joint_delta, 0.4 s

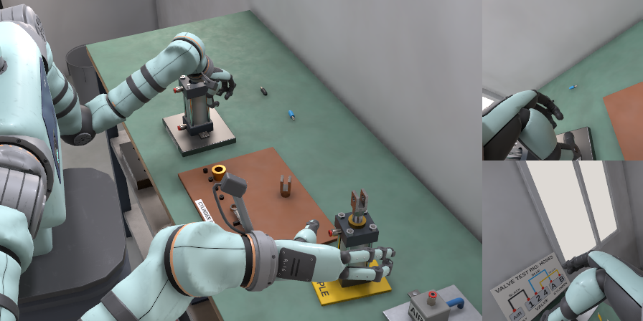R joints -26 77 43 129 70 -52 124, 410 -419 491, 72 57 -39, 63 -77 4, 81, tips 13 -10 103, 18 89 104, 3 90 105. L joints 9 18 10 113 34 -112 67, 427 390 168, 0 1 -100, -80 -60 0, 13, tips 15 -21 91, 14 -58 92, 6 -36 63. Torso joints 426. Base. Camera 161 -938 1066, 18 76 -62, 97 -25 -3

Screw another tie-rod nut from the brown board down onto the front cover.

L482510412496522601398500t500501501i501501500m500500500
